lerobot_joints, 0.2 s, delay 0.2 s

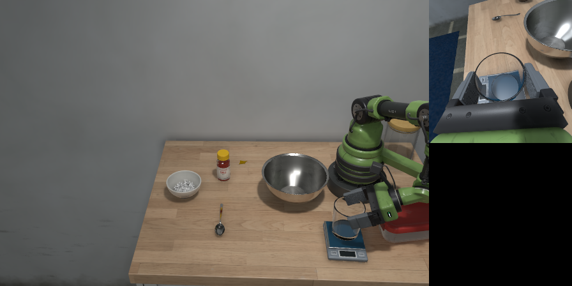R joints -65 59 120 136 -76 -160, 214 115 1018, 59 -68 -44, -75 -66 1, 79. Camera 1015 520 1807, -53 -63 -56, -75 66 -3
{"j1.pos": -65.1, "j2.pos": 59.2, "j3.pos": 120.2, "j4.pos": 135.8, "j5.pos": -76.0, "j6.pos": -159.7, "grip.pos": 84}

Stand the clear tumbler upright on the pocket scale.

{"j1.pos": -65.2, "j2.pos": 60.6, "j3.pos": 119.6, "j4.pos": 135.2, "j5.pos": -75.5, "j6.pos": -159.0, "grip.pos": 74}
